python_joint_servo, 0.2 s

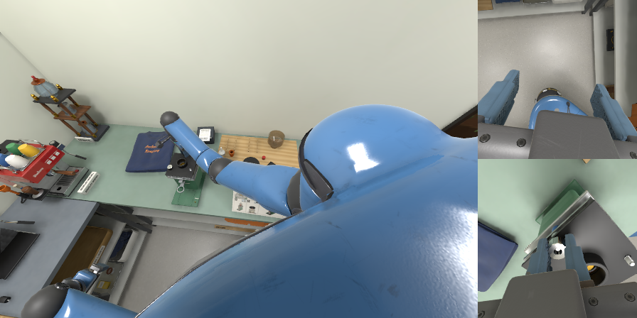R joints -8 43 61 0 -104 87, 665 -135 1027, 0 0 -100, -98 -19 0, 21. L joints 30 -11 129 0 -98 0, 376 386 992, 29 18 -94, 50 -86 -1, 94. Torso joints 786. Base. Head -38 55. Camera 87 -45 1701, 45 -35 -82, -62 -79 0
right.servo_j([-0.138, 0.749, 1.066, -0.001, -1.817, 1.520])
right.gripper.move(0.021)
left.servo_j([0.519, -0.192, 2.247, -0.008, -1.706, 0.003])
left.gripper.move(0.094)
torso.move(0.786)
base.move(0.000, 0.000, 0.000)
head.move(-0.663, 0.960)

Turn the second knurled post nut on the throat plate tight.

right.servo_j([-0.140, 0.745, 1.074, 0.000, -1.820, 1.993])
right.gripper.move(0.011)
left.servo_j([0.521, -0.192, 2.247, -0.007, -1.706, 0.001])
base.move(0.000, 0.000, 0.001)
